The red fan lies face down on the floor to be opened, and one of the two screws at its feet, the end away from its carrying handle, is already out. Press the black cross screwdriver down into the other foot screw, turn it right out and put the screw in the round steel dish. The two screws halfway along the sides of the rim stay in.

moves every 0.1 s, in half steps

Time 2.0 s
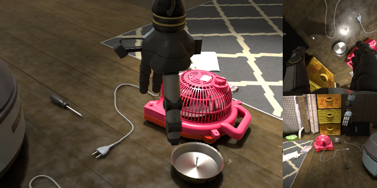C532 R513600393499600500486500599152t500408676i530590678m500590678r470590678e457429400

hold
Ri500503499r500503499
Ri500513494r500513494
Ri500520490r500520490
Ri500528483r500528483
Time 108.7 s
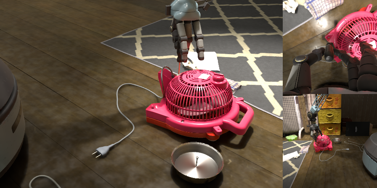C532 R537625526500600496533496406019t500475675i530600675m500517677r470594676e457476503

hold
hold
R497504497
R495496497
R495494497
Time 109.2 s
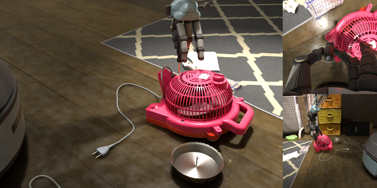C532 R536624526500600496533496406019t500475675i530600675m500517677r470594676e457475503

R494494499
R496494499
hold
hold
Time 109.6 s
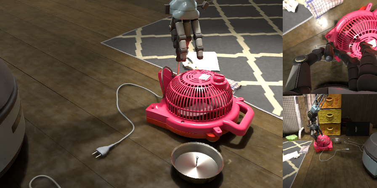C532 R535623526500600495533496406019t500474675i530600675m500517677r470594676e456474503

hold
hold
hold
hold
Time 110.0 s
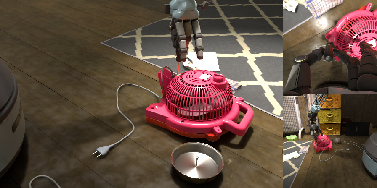C532 R535623526500600495533496406019t500474675i530600675m500517677r470594676e456474503

hold
hold
R502500500
R502502500502500499500
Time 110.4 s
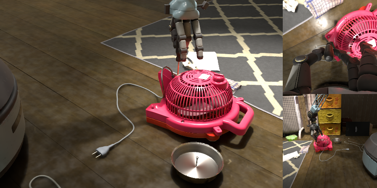C532 R536623526500600495533496406019t500474675i530600675m500517677r470594676e456474503

R502506499
R502506499502500499500
R502508500
R500508500500500498500
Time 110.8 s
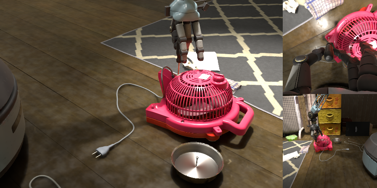C532 R536625526500600497533497406019t500474675i530600675m500517677r470594676e457475503

R500508500
hold
hold
hold
R498496500
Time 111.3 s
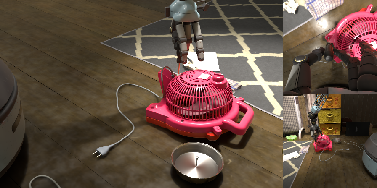C532 R536625526501600497533497406019t500474675i530600675m500517677r470594676e457475503

R498486500
R498484500
hold
hold
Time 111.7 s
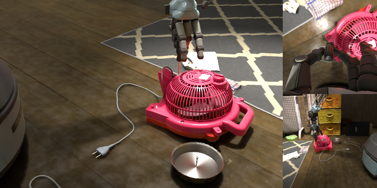C532 R536623526501600497533497406019t500474675i530600675m500517677r470594676e457472503

hold
hold
hold
R503500503
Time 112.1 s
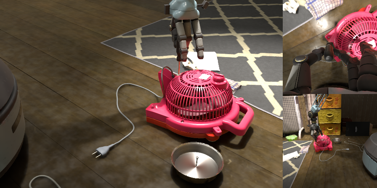C532 R536623526501600497533497406019t500474675i530600675m500517677r470594676e456472503

R505502505500500502500
hold
R502500500
hold
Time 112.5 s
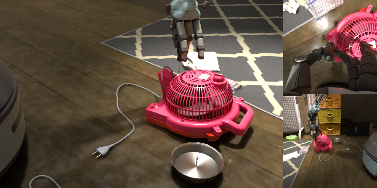C532 R536624526500600496533497406019t500474675i530600675m500517677r470594676e457474503

hold
hold
R500500500
R502502500
R502504500
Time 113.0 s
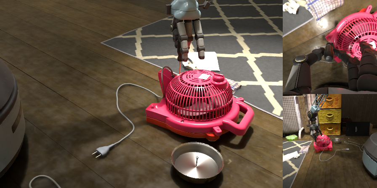C532 R537624527500600497533497406019t500474675i530600675m500517677r470594676e457475503

R500504498
R500506498
R500508500
R500510500
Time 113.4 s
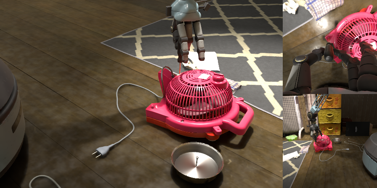C532 R537625527500600497533497406019t500474675i530600675m500517677r470594676e457476503

R498508500
hold
hold
hold
R500508500498458501500
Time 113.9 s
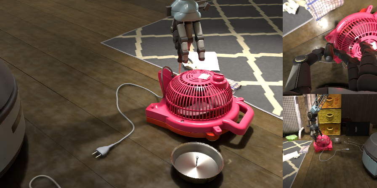C532 R537625527500600497535497406019t500475675i530600675m500517677r470594676e457476503

R501508502495416503500
R503508503495398503500
R503508505495396503500
R501508502493396502500
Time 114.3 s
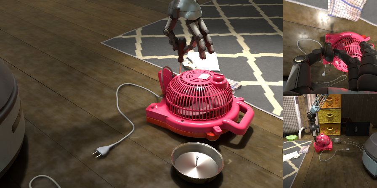C532 R538625527502600494588496454019t500475675i530600675m500517677r470594676e459476499

R499508506493394502500
R497508503493394502500
R497508503495396505500
R497508505495396505500
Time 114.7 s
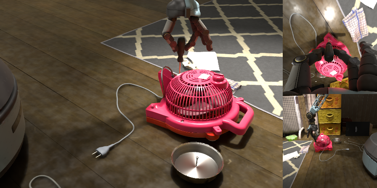C532 R538625529504600493596498527019t500475675i530600675m500517677r470594676e461475495

R497508503493396502500
R495508503493394502500
R493508502495394503500
R492508500495396505500
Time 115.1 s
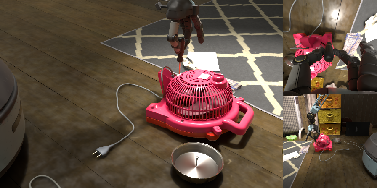C532 R537625529508599494552501585019t500475675i530600675m500517677r470594676e464474490

R492508500495398503500
R492508498493398502500
R492508498493400502500e519504455
R492508498495402505500e519508455
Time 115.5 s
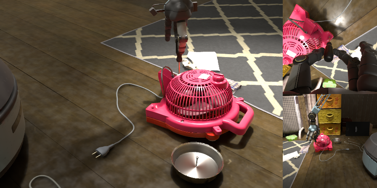C532 R536625530510599496483506598019t500474675i530600675m500517676r470594676e467473483

R495508495495404505500t500515495m500478491e517510455
R495508495495404503500
R494508492495404503500
R494508492495406503500e519520447
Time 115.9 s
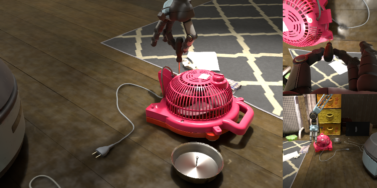C532 R535625529509600499430507571019t500474675i530600675m500517676r470594676e470474473

R496508493495408503500e519526449
R499508494495410503500e513526454
R497508495495410503500e515536448
R498510493495410503500
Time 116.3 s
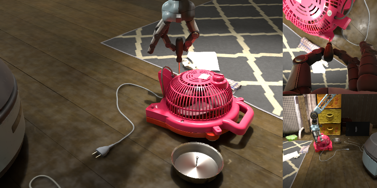C532 R535625528507600501400507506019t500474675i530600675m500517676r470594676e473478463

R500510492495412503500
R501510494495412503500
R501508494495414503500
R501508496498442501500
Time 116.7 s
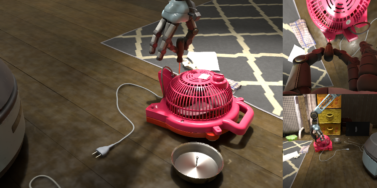C532 R535625527504600501415504448019t500474675i530600675m500517676r470594676e475483456

Re507582428
Re506598415
R503508495500500500500
hold
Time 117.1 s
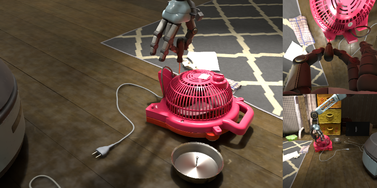C532 R535625527504600501417504444019t500474675i530600675m500517676r470594676e476495445

hold
R496498499500530498500e501470515
R495490503502564499500
R494488507505582497500e500436543
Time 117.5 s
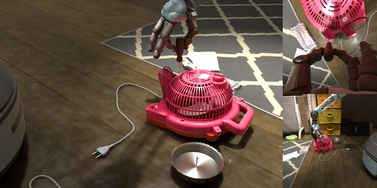C532 R535624528505600501404505471019t500474675i530600675m500517677r470594676e476491447

R497490505505586497500
R499490506503586497500
R500498502504588499500e477420614
R501498504505588497500e469416628
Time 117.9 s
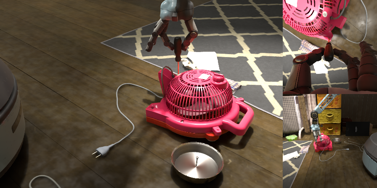C532 R533624528506600500403506522019t500474675i530600675m500517677r470594676e474479458

R509490506505600495500
R510490502505604495500
R504500501504598499500
R503498505502594499500
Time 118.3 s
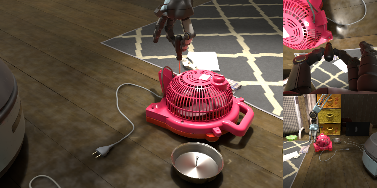C532 R535623529509600498449506586019t500474675i530600675m500517677r470594676e469470475

R503500505503594497500
R501500502503594497500
R504500499505596497500
R504498499505598497500
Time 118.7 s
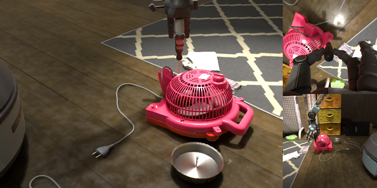C532 R536623529508599494516504599019t500474675i530600675m500517677r470594676e466470484

R502500499505600495500
R502498499505600495500
R503500497505602497500
R503500495505604497500
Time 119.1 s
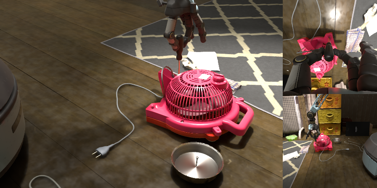C532 R536623529506600492579500561019t500474675i530600675m500517677r470594676e463471492

R503500497505604497500
R501498494505604495500
R499498494505606495500
R499498494507606496500
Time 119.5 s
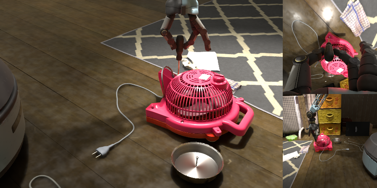C532 R537623528503600492599496488019t500474675i530600675m500517677r470594676e460472498

R499498494507606498500
R498500493505606497500
R495498497505604497500
R495500495505604495500
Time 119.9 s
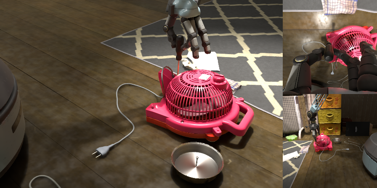C532 R536622526501600495563496422019t500474675i530600675m500517677r470594676e457473502

R497500495505592497500
R496500499502554499500
hold
R500498500500502500500
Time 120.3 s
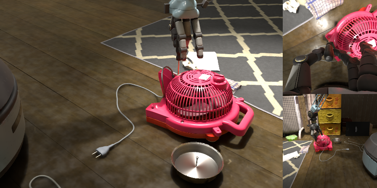C532 R535623526501600496533496406019t500474675i530600675m500517677r470594676e456472504

hold
hold
R503500503
R508500502
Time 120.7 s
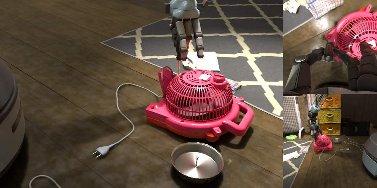C532 R536623526500600497533497406019t500474675i530600675m500517677r470594676e456473504

R506502501
hold
R502504500
R502504500
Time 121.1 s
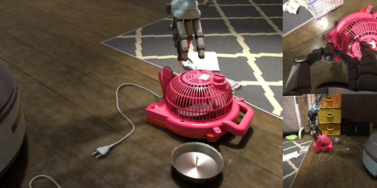C532 R537623526500600496533497406019t500474675i530600675m500517677r470594676e456474504

R500506500
R500506500
R500508500
R500510498
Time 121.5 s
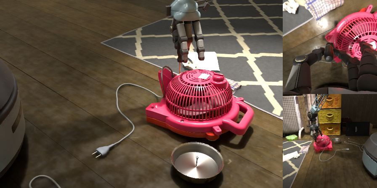C532 R537625527500600497533497406019t500474675i530600675m500517677r470594676e456476504

R500508498
hold
R498508500500502500500
hold
Rm500477490
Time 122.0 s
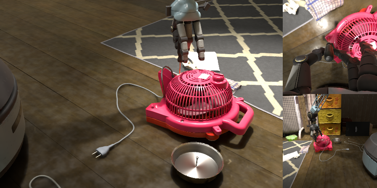C532 R537625527501600497532497405019t500475675i530600675m500517677r470594676e456476504

R499508498500492500500
R500508500498458501500
R502508500495420503500
R501508502495400505500
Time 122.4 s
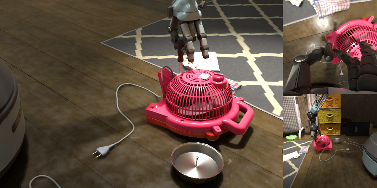C532 R537625527501600496558496419019t500475675i530600675m500517677r470594676e457476502

R501508502495396505500
R501508504493396502500
R501508504493396502500
R499508506495396505500
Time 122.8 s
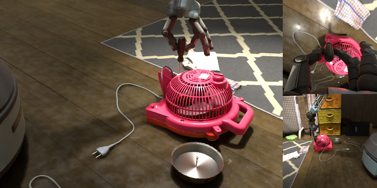C532 R538625528503600493598496480019t500475675i530600675m500517677r470594676e460476499

R497508503495394505500
R495508503495394503500
R493508504493396502500
R495508503493396502500
